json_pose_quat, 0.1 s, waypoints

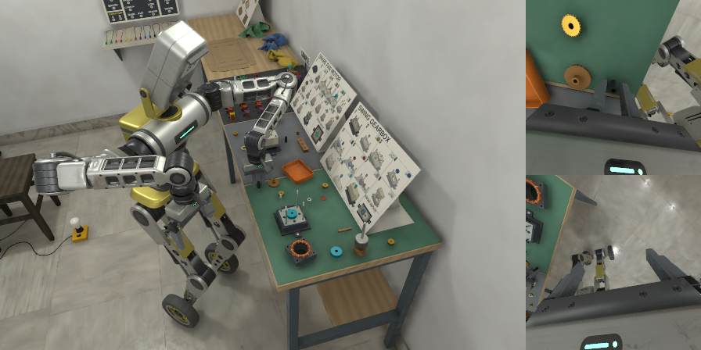R 380 -309 293, 0 0 -100, 0 -100 0, 110. L 284 153 27, 0 0 -100, -70 -71 0, 24. Base. Camera 890 -758 1055, -40 63 -67, 86 50 -5
{"right": {"position": [0.380, -0.309, 0.293], "rotation": [0.000, 1.000, -0.001, 0.000], "gripper": 0.110}, "left": {"position": [0.284, 0.153, 0.027], "rotation": [0.001, -0.925, 0.379, 0.001], "gripper": 0.024}, "base": [0.000, 0.000, 0.000]}

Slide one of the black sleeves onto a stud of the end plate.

{"right": {"position": [0.380, -0.309, 0.292]}, "left": {"position": [0.284, 0.153, 0.028], "rotation": [0.002, -0.924, 0.383, 0.001], "gripper": 0.000}, "base": [0.000, 0.000, -0.001]}
